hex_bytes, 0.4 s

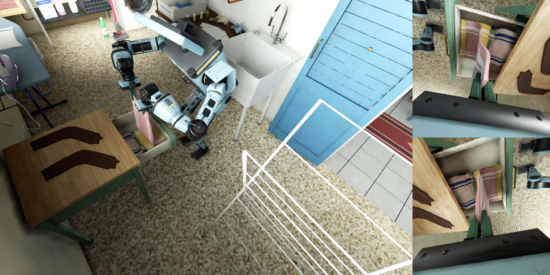R -358 910 927, 8 96 -26, 77 10 62, 4. L -275 916 824, -28 94 17, -77 -11 -63, 4. Base. Camera 1806, 8 81 59, 100 -10 0

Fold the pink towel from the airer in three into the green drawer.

8646DD9747D37FE807F2E87991F96F8438057EFF8A800800800
